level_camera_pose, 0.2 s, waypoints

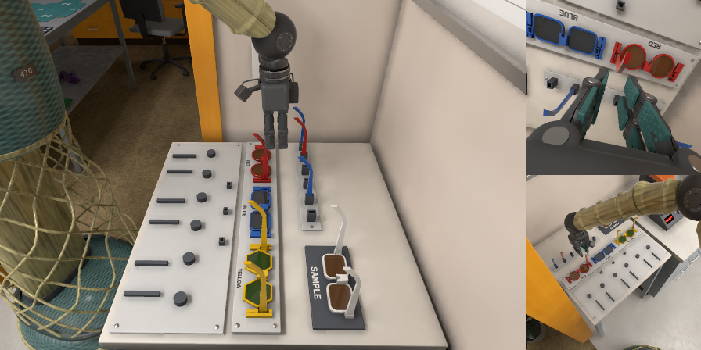R 30 458 691, 4 100 -1, 1 1 100, 25. Base. Camera 592, 0 64 77, 100 0 0
R507615423504600499501501600025 B500500500

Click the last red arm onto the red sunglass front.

R511604425504600499501501600025
